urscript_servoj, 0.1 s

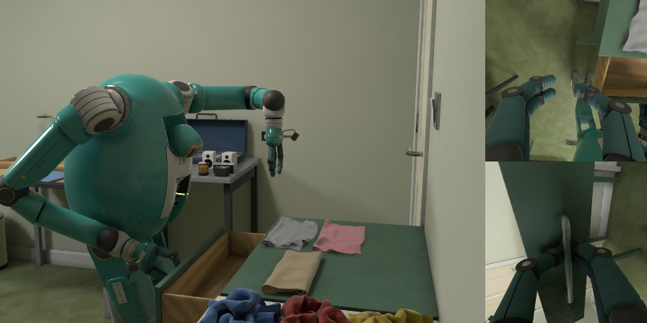R joints -44 17 -30 116 -108 -23 -69, 208 -197 734, 94 0 -34, -34 0 -94, 0, tips 0 -4 143, 12 2 145, -12 2 144. L joints 69 71 -57 123 -92 91 -24, 374 233 953, 1 0 -100, 0 -100 0, 32, tips 0 25 146, 12 -24 147, -12 -24 147. Torso joints 487. Base. Camera 758 -1509 1299, -27 95 -17, 96 27 -1
servoj([-0.7647, 0.3045, -0.5234, 2.0329, -1.8911, -0.4052, -1.2111]) # right
rq_move(255) # right
set_thumb([0.000, -0.004, 0.143]) # right
set_index([0.012, 0.002, 0.145]) # right
set_middle([-0.012, 0.002, 0.144]) # right
servoj([1.1957, 1.2465, -0.9875, 2.1512, -1.6067, 1.5905, -0.4120]) # left
rq_move(191) # left
set_thumb([0.000, 0.025, 0.146]) # left
set_index([0.012, -0.024, 0.147]) # left
set_middle([-0.012, -0.024, 0.147]) # left
set_torso([0.487])
set_base([0.000, 0.000, 0.0000])

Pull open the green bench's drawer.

servoj([-0.7843, 0.3325, -0.5504, 2.0350, -1.9202, -0.4412, -1.1784]) # right
set_thumb([0.000, 0.020, 0.127]) # right
set_index([0.012, -0.019, 0.133]) # right
set_middle([-0.012, -0.015, 0.134]) # right
servoj([1.1954, 1.2501, -0.9858, 2.1570, -1.6060, 1.5899, -0.4092]) # left
set_middle([-0.012, -0.023, 0.147]) # left
